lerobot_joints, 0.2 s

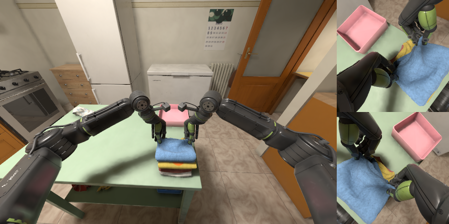R joints 77 34 -69 98 79 -89 49, 466 -84 889, -44 7 -90, 87 29 -40, 2, tips 16 34 125, 22 52 126, 3 50 127, -12 47 122, -27 49 110. L joints 77 29 -68 95 81 -86 43, 464 48 888, -46 -7 -89, -82 41 39, 0, tips 17 -39 124, 22 -55 126, 2 -49 125, -13 -47 122, -28 -49 109. Torso joints 324. Base. Camera 111 2 1309, 81 2 -58, 2 -100 0
{"right_j1.pos": 77.5, "right_j2.pos": 33.9, "right_j3.pos": -68.6, "right_j4.pos": 98.4, "right_j5.pos": 79.0, "right_j6.pos": -89.1, "right_j7.pos": 48.8, "right_grip.pos": 2, "right_thumb_x.pos": 16.1, "right_thumb_y.pos": 34.1, "right_thumb_z.pos": 124.7, "right_index_x.pos": 21.7, "right_index_y.pos": 51.7, "right_index_z.pos": 126.1, "right_middle_x.pos": 3.0, "right_middle_y.pos": 49.9, "right_middle_z.pos": 126.6, "right_ring_x.pos": -12.4, "right_ring_y.pos": 46.8, "right_ring_z.pos": 121.6, "right_little_x.pos": -27.1, "right_little_y.pos": 49.0, "right_little_z.pos": 109.6, "left_j1.pos": 76.5, "left_j2.pos": 29.4, "left_j3.pos": -68.1, "left_j4.pos": 95.1, "left_j5.pos": 80.8, "left_j6.pos": -86.5, "left_j7.pos": 43.4, "left_grip.pos": 0, "left_thumb_x.pos": 17.1, "left_thumb_y.pos": -39.4, "left_thumb_z.pos": 124.1, "left_index_x.pos": 21.8, "left_index_y.pos": -55.4, "left_index_z.pos": 126.1, "left_middle_x.pos": 1.7, "left_middle_y.pos": -49.3, "left_middle_z.pos": 125.3, "left_ring_x.pos": -12.8, "left_ring_y.pos": -47.4, "left_ring_z.pos": 121.7, "left_little_x.pos": -27.8, "left_little_y.pos": -48.9, "left_little_z.pos": 109.4, "t1.pos": 324.0, "forward.pos": 0.0, "left.pos": 0.0, "turn_left.pos": 0.0}

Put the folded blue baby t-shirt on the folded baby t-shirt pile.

{"right_j1.pos": 77.5, "right_j2.pos": 33.8, "right_j3.pos": -68.6, "right_j4.pos": 98.1, "right_j5.pos": 79.0, "right_j6.pos": -89.1, "right_j7.pos": 48.6, "right_grip.pos": 0, "right_thumb_x.pos": 20.6, "right_thumb_y.pos": 75.1, "right_thumb_z.pos": 104.2, "right_index_x.pos": 18.3, "right_index_y.pos": 28.0, "right_index_z.pos": 114.0, "right_middle_x.pos": 5.2, "right_middle_y.pos": 37.6, "right_middle_z.pos": 119.5, "right_ring_x.pos": -12.8, "right_ring_y.pos": 48.2, "right_ring_z.pos": 122.1, "right_little_x.pos": -27.1, "right_little_y.pos": 49.8, "right_little_z.pos": 109.6, "left_j1.pos": 76.6, "left_j2.pos": 29.4, "left_j3.pos": -68.1, "left_j4.pos": 94.9, "left_j5.pos": 80.8, "left_j6.pos": -86.5, "left_j7.pos": 43.2, "left_grip.pos": 0, "left_thumb_x.pos": 20.5, "left_thumb_y.pos": -76.3, "left_thumb_z.pos": 103.6, "left_index_x.pos": 19.3, "left_index_y.pos": -32.9, "left_index_z.pos": 114.8, "left_middle_x.pos": 5.1, "left_middle_y.pos": -39.6, "left_middle_z.pos": 119.5, "left_ring_x.pos": -12.8, "left_ring_y.pos": -48.9, "left_ring_z.pos": 121.7, "left_little_x.pos": -28.2, "left_little_y.pos": -50.4, "left_little_z.pos": 109.4, "t1.pos": 324.0, "forward.pos": 0.0, "left.pos": 0.0, "turn_left.pos": 0.0}
